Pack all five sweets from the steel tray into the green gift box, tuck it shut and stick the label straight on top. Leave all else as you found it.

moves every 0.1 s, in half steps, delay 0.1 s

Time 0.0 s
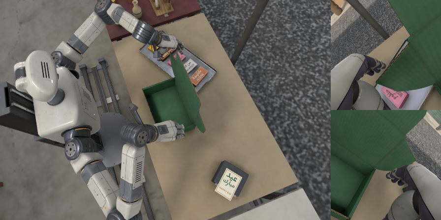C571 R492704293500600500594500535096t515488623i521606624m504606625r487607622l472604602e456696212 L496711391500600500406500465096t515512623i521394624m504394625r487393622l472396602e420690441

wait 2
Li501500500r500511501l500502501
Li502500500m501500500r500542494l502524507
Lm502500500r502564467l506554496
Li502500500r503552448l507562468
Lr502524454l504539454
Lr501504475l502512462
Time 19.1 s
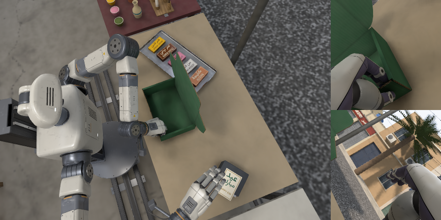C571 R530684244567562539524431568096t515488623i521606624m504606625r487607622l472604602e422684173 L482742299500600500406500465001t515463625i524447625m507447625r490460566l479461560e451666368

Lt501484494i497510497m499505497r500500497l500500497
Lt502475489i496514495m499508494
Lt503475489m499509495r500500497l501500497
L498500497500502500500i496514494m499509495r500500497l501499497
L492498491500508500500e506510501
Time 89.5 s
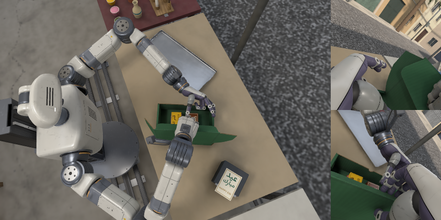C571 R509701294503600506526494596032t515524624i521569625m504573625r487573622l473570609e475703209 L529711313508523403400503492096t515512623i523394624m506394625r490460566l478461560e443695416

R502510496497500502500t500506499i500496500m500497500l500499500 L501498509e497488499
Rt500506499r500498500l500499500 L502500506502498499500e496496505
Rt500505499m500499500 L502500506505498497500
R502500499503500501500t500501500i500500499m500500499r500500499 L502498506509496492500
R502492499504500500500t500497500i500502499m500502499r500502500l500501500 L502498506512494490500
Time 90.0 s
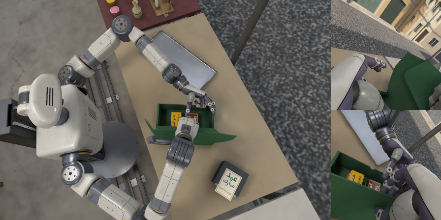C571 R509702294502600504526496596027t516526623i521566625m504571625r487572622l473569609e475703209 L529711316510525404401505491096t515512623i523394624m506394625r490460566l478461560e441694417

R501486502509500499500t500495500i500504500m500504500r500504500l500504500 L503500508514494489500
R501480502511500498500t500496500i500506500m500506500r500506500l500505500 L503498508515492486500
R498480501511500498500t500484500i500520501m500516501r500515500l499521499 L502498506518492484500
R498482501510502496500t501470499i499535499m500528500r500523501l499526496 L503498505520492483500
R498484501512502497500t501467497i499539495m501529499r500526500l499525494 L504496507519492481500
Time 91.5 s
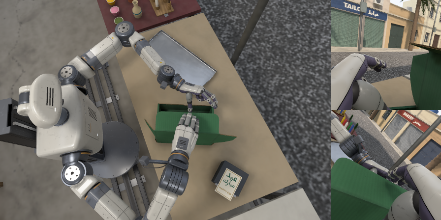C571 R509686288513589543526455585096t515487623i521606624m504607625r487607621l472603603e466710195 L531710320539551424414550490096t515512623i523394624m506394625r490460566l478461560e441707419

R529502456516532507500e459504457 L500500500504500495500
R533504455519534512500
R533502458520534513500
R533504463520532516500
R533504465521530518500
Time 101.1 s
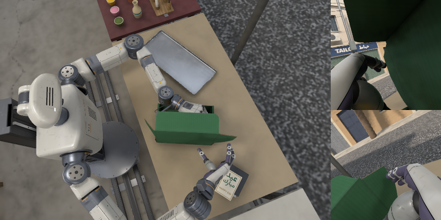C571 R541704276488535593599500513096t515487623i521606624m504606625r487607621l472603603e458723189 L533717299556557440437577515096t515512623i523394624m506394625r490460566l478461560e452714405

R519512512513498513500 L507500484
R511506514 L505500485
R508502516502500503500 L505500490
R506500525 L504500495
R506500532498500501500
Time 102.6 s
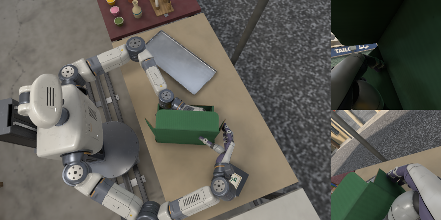C571 R539704293446525580584518551096t516487623i521607624m504607625r487607621l472603603e476723211 L532717296556557440437577515096t515512623i523394624m506394625r490460566l478461560e453715403

R469500508499490503500 L486500500
R477500505i500498500 L488500500e498496504
R488498503500498500500i500496501 L493500500e497494507
R498498501i500495501 L497498502t500492501i501508502m500506500e500494500
R511498495501506497500i500493502m500498501 L497498507t500486501i500515501m500512500e497492507
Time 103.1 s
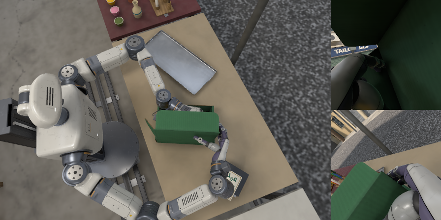C571 R535704294442524578582519554096t516487623i521605624m504607625r487607621l472603603e475724210 L530717296556557440437577515096t515511623i525395624m506395625r490460566l478461560e453714404

R522494493500512496500i500492503 L494492520501500502500t500486501i499514501m500512500
R524498492500516496500i500491503m500500501 L483486551504500507500t500495501i499501500m500500501
R521496492500518496500m500501500 L471470582509498511500t500492502i499503501m500508500r500500499l500500499
R515500490500520493500 L461466603513498513500t499491500i500512500m500515500r500500501l501500500e435406577
R511500491500520493500i500497500 L453466603515498516500t500500498i500504500m500506500e421390573
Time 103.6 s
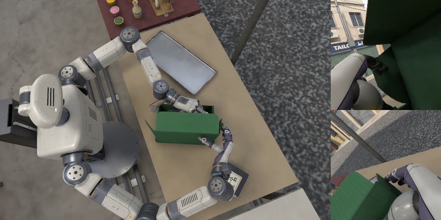C571 R540704293453526584588516545096t515487623i521597627m504606626r487607621l472603603e474723208 L526713308553562443434573517074t515496626i524407626m506407626r490460565l478461559e448707412

R507502493500516496500t500501501i500499500 L448476582514496519500t500503498i500499499m500499500r500500501e424392552
R505504497501510497500t499502501 L442484562517494523500e428398536
R503502501499506498500i499499500 L434492546520492525500e432394517
R499502503499504498500t500501500i499499500 L428492536523490528500e433392502
R498500504 L424494529524486530500
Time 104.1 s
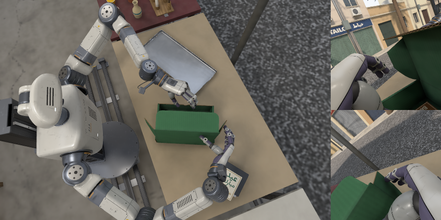C571 R542704292463528588593513535096t515488623i521597626m504607626r487607621l472603603e471724204 L509709327542580457420555523072t515497624i524410625m506410626r490460566l479461560e426677424

R500500504497502499500i499500500 L423496525525484532500
R502500506t500499500i500499500 L424496522525482532500
R500502507 L424498517523482533500e455430477
R500502507498500501500i501498501 L421498514520480532500e460440473
R500502507497500499500i500497501 L421498510520478532500e467446471
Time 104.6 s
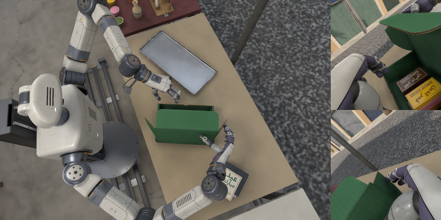C571 R542704293464529588593513534096t515487623i520597626m504607626r487607621l472603603e471723204 L491709332525594476406530519073t515497624i524410625m506409626r490460566l479461560e416661421

R500504512496500500500i500498501 L422498507517478532500e474452469
R500506514496500500500i501500500 L421500502516478533500
R501506516493500500500t500501500 L420500493513474532500
R501506516493502500500i500501499 L419502485512472530500
R501506516493500500500i500502499 L422502474509472530500e492456446
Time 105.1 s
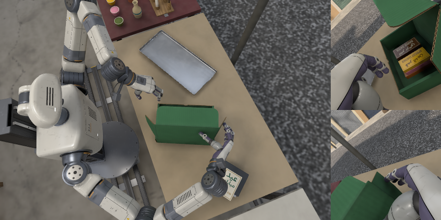C571 R542706296464534587593515533096t515487622i521597626m504607626r487607621l472603603e473722206 L468709333500600493400500498073t515497624i524410625m506409626r490460566l479461560e408647411

R502508518493500500500 L422502466508472531500e499460442
R501508516493500500500t500502501 L428502460505472527500e516474447
R501506513 L439504456503474524500e527482450
R501504509t499503501i499499501 L460506452501482513500
R500502507498500501500i499498501 L480508449500490507500
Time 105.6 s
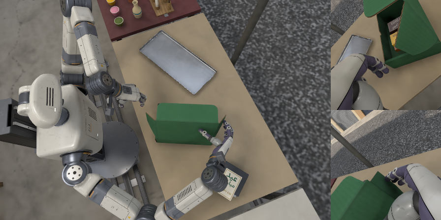C571 R542707299464537586593516532096t516486623i521599626m504607626r487607621l472603603e474721207 L452709325482598495404481477073t515497624i524410625m506409626r490460566l479461560e410641401

Rt499504501i499497501 L494510442500494500500
Rt498504501i500498500 L500514436501496497500
L502516432502496496500
Rt499504501 L503516437500496496500e539500438
L502512451500498496500e535506454
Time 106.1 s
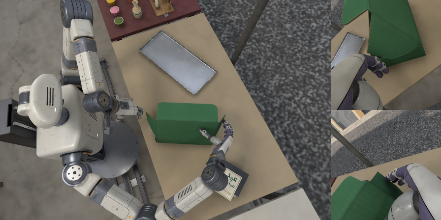C571 R542707299464538585593517532096t515487623i520598626m504607626r487607621l472603603e474721208 L451713308483599496406483472073t515497624i524410625m506409626r490460566l479461560e417637381

Rt499504501 L503510467
Ri500498501 L502506485
L500502493
hold
Rt499505501i501499500
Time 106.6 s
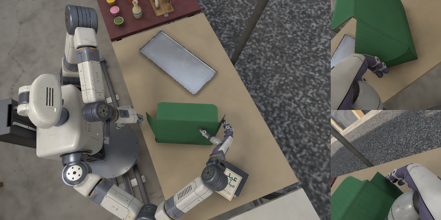C571 R542707299464538585593517532096t515487623i520597627m504607626r487607621l472603603e474721208 L451714303484599495405484472073t515497624i524410625m506409626r490460566l479461560e420637377

Ri501500500 L501500502
Ri501501499
Ri500501499
Ri500501499 L502500503
Rt500504501i500499501
Ri500497502
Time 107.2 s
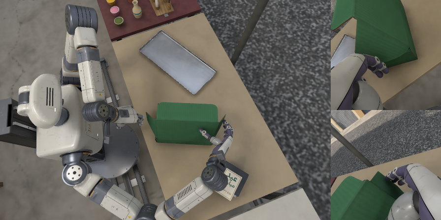C571 R542707299464538585593517532096t515488623i521599626m504607626r487607621l472603603e474721208 L451714303484599495405484472073t515497624i524410625m506409626r490460566l479461560e420637377

Ri500497501
Ri500499500
Ri500502499
Ri500505498
Ri500508498
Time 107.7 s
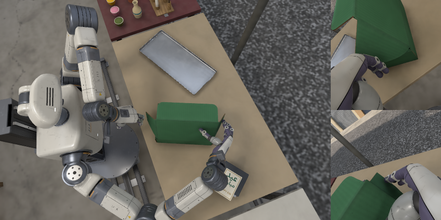C571 R542707299464538585593517532096t515488623i521596627m504607626r487607621l472603603e474721208 L451714303484599495405484472073t515497624i524410625m506409626r490460566l479461560e420637377

Ri500509497
Ri500509497
Ri500507497
Rt501504500i500507497
Ri500507497
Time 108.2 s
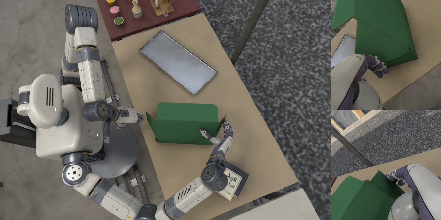C571 R542707299464538585593517532096t515489623i521604625m504607626r487607621l472603603e474721208 L451714303484599495405484472073t515497624i524410625m506409626r490460566l479461560e420637377

hold
hold
Ri501503499
Ri501501500
hold
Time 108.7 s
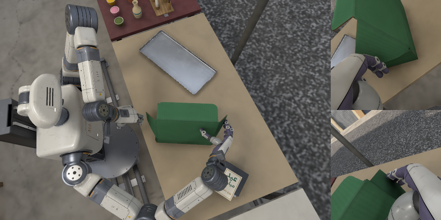C571 R542707299464538585593517532096t515490622i521606624m504607626r487607621l472603603e474721208 L451714303484599495405484472073t515497624i524410625m506409626r490460566l479461560e420637377

hold
Ri500499500
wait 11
Rt501502501
hold
Rt501502501
hold
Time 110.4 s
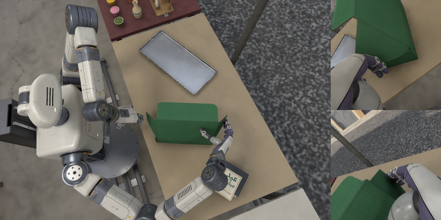C571 R542707299464538585593517532096t515490623i521606624m504607626r487607621l472603603e474721208 L451714303484599495405484472073t515497624i524410625m506409626r490460566l479461560e420637377

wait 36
L501500502
R499502506500500500500 L508502509
R498502508498496501500 L516506518500502500500
R494502513499492503500 L526510531500504500500
R491500515498490504500 L534512535500504500500
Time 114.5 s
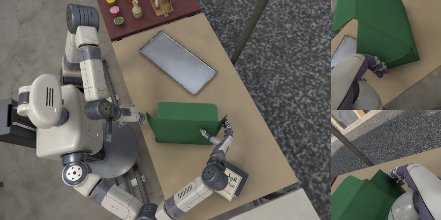C571 R542707300461538584592518534096t516491623i521606624m504607626r487607621l472603603e475721209 L454715306484599496405484473073t515497624i524410625m506410626r490460566l479461560e421639380

R485500514499490506500 L538510535500504500500
R481500512500490504500 L536508527500506500500
R479500511500490504500 L533506519500506500500
R473502510500490504500m500498500 L530504514500506500500m500499499
R472500508 L528502511500506500500
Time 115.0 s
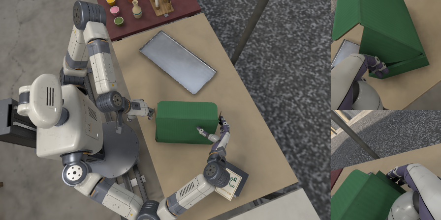C571 R537708303453536580588521542096t516491623i521607624m504608625r487607621l472603603e476721211 L463717313484599496404483478072t515497624i524410625m506410626r490460566l479461560e425643387

R473500505i500498500 L524500508500506500500
R476500503500498500500i499496501 L518500503e504504502
R481500503i499495501 L513500501498502501500e502502499
Ri499493502m501497500
Ri500492502
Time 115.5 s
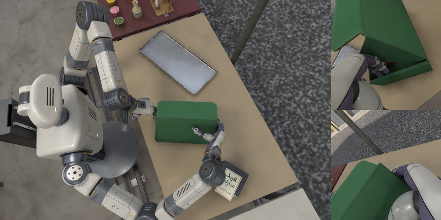C571 R532708303451536580587522544096t516491623i521604624m504606625r487607621l472603603e475722209 L467717314483599496403483481072t515497624i524410625m506410625r490460566l479461560e426644388

Ri500491503
Ri500491502m500500501 L500500500m499499500
Ri499491502m499501500
Ri499491502 Lm500499501
Rm500501500
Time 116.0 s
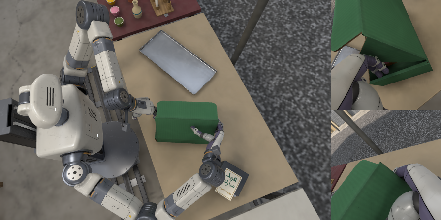C571 R532708303451536579587522544095t516491623i521597626m504605625r487607621l472603603e475722209 L467717314483599496403483481073t515497624i524410625m506409625r490460566l479461560e426644388

Rm500501500
Ri500495501 L499500498m500499500
Ri500496501
Ri500497501
hold
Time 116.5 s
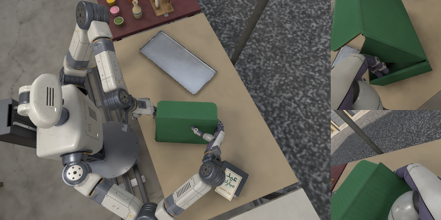C571 R533708303451536579587522544095t516491623i521596627m504606625r487607621l472603603e475722209 L467717313483599496403483480073t515497624i524410625m506409626r490460566l479461560e426644388

Ri500498500 Lm501500499
Ri500498500
Ri500499500
R497500502i499500500
Ri500499500
Ri500499500 Lm501499500
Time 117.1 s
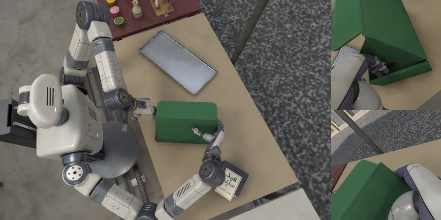C571 R532708303451536579587522544096t516491623i521598626m504606625r487607621l472603603e475722209 L467717313483599496403483480072t515497624i524410625m506409625r490460566l479461560e426644388

hold
hold
Ri500497501
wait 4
Ri499497500
hold
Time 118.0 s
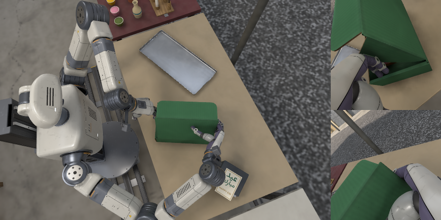C571 R532708303451536579587522544096t516491623i521599626m504606625r487607621l472603603e475722209 L467717313483599496403483480073t515497624i524410625m507409625r490460566l479461560e426644388

hold
Lm500500501
Ri500497501
Ri500496501
Ri500495501
Ri500494501
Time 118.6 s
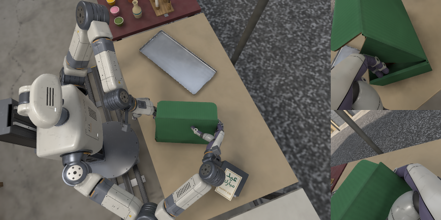C571 R532708303451536579587522544096t516491623i521599626m504606625r487607621l472603603e475722209 L467717313483599496403483480072t515497624i524410625m506409626r490460566l479461560e426644388

Lm500499499
hold
hold
R495502508497502499500i500495501 L500504507
R493506516494502499500 L500508514
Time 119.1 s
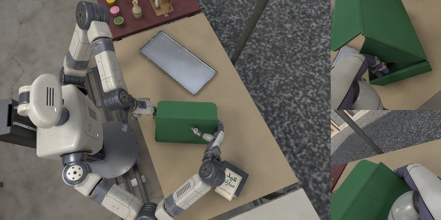C571 R532708303451536579587522544095t516491623i521597626m504606625r487607621l472603603e475722209 L467717313483599496403483481072t515497624i524410625m506410625r490460566l479461560e426644388

R493512526490504499500i499495501e504486502 L500514523500502500500
R495516534487504499500 L501518528
R497522537483506499500 L500524531
R499526536482504497500t498502500 L500526531
R500528533482504497500 L501528528
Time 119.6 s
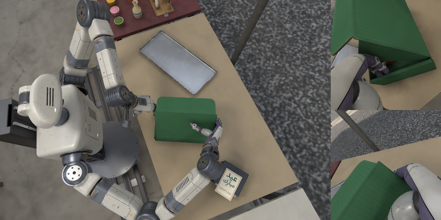C571 R532711309453543577588526539095t518490623i520595627m504606625r487607621l472603603e477718212 L467722319483599496403483481072t515497624i524410625m506409625r490460566l479461560e426647394

R501530532482502497500 L500530526m501499500
R504532528483502499500t495503501i501497501 L499530522
R506532525485502498500 L498530520
R506526517489504497500t493504501 L498524515500498500500
R506516510492504495500i501498500 L495514510m500499500
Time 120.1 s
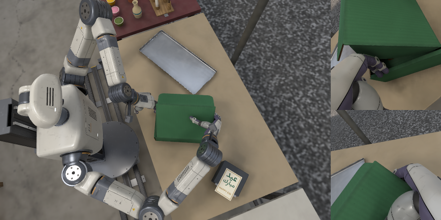C571 R533718316454554571589531535096t519488623i520595627m504606625r487607621l472603603e480716217 L467729325483599496403483481073t515497624i524410625m507409625r490460566l479461560e427650398

R507506500495508492500t493504500 L486504504500500504500e494494502
R511496491496514486500t493505500i501500500 L479496501500500507500
R512490485497522481500t493505500 L476492499499500510500
R512490481498526478500 L477490498498502508500
R506492480499526479500 L485482502497502507500
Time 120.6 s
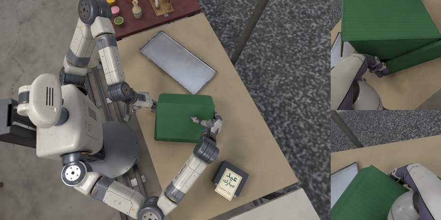C571 R535718315467560573594524523096t513490622i521597626m504606625r487607621l472603603e478714213 L462729326479598496404478481073t515497624i524410625m507409625r490460566l479461560e425649399

R503496479500526481500t499502501i500501500 L495472510498502504500m499501500
R499500479501526483500i500508498 L504454521497502502500
R498502478502528485500t501501501i500510498 L506438529496502500500m500501500
R496504474503530489500t501502500e477494463 L510420539491502501500
R494506475503532493500 L512412545488504500500e451512554
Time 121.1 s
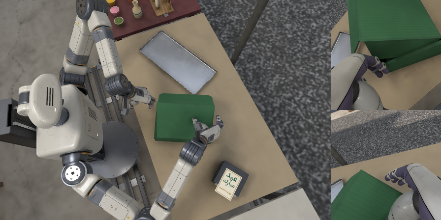C571 R536717310491563577599511503096t513491623i521602625m504606625r487607621l472603603e474714206 L461720329476597493405476483073t515497624i524410625m506409625r490460566l479461560e421650405

R496506474504534495500t500501500 L514410548488506500500
R496506474503534498500t500501500 L514416545488506500500
R495510473504534502500 L515432538488504500500
R492512472503536508500 L516446530488504500500
R487512472501536513500 L516468518488506500500
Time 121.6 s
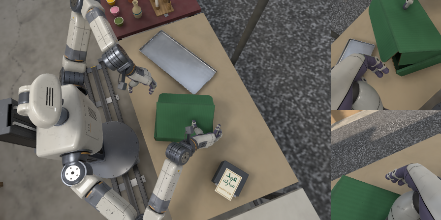C571 R536718303515560578597508475096t515491623i521604625m504606625r487607621l472603603e470713200 L464700340476596484404474489073t515497624i524410625m507409625r490460566l479461560e411654417

R486514474502536518500t500501500 L519486507490506499500
R484518475502536522500 L526500500490504499500
R485520476500534523500 L536502494490504499500
R484520479500532526500 L550504490487506499500e526512496
R484522482501530528500 L565504487486510497500e532514491
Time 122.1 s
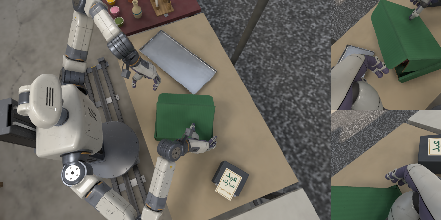C571 R533722296529562573582523447096t516492623i521604625m504606625r487607621l472603603e470713201 L470695341476594477404474496073t515497624i524410625m507409625r490460566l479461560e412658420

R487522487502524525500 L580506485483510496500e544518487
R490522492502516522500 L593508482482510495500
R494522499506508520500 L593508479482510495500
R496526500510504520500t497501500 L592508480484508493500
R498524501512500516500 L579506483487508494500
